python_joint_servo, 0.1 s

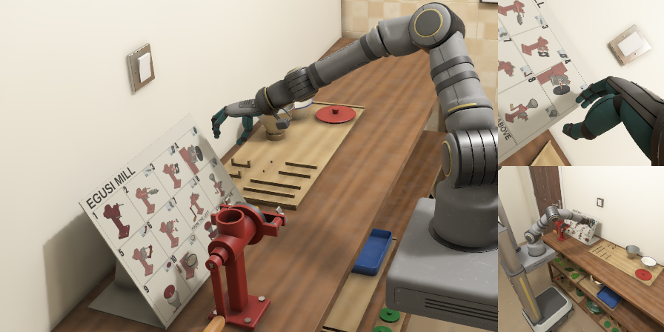R joints 65 43 56 100 68 5 -119, 617 -114 218, 42 0 -91, 87 27 40, 40, tips 13 13 104, 18 65 106, 4 65 105. Torso joints 582. Base. Camera -56 1160 909, 39 -79 -47, -91 -40 -8
arm.servo_j([1.129, 0.746, 0.969, 1.747, 1.190, 0.083, -2.073])
arm.gripper.move(0.040)
arm.move_thumb(0.013, 0.013, 0.104)
arm.move_index(0.018, 0.065, 0.106)
arm.move_middle(0.004, 0.065, 0.105)
torso.move(0.582)
base.move(0.000, 0.000, 0.000)

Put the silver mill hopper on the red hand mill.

arm.servo_j([1.320, 1.098, 1.203, 1.724, 1.054, -0.181, -2.151])
arm.move_middle(0.004, 0.065, 0.106)
